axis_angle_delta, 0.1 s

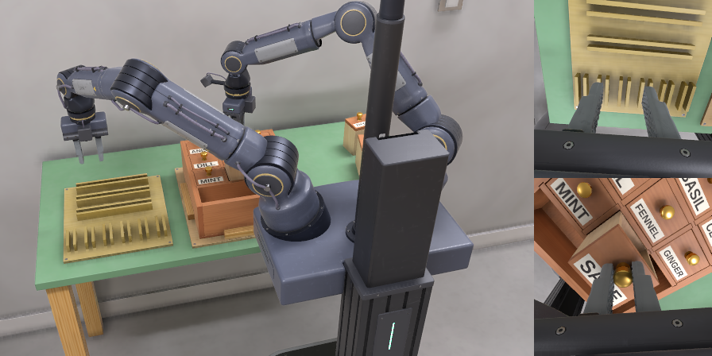R 375 211 235, 0 0 -100, 86 -51 0, 18. L 407 607 205, 0 0 -100, -1 -100 0, 40. Base. Camera -1039 509 1147, 78 -21 -59, -26 -97 0

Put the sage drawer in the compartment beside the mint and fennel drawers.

right position: 0.0 0.0 -0.8; rotation: -0.52 -0.84 -0.14 0.1; gripper: 0.0
left position: 0.0 0.0 0.0; rotation: 0.52 -0.85 -0.07 0.1
base: 0.0 0.0 0.0
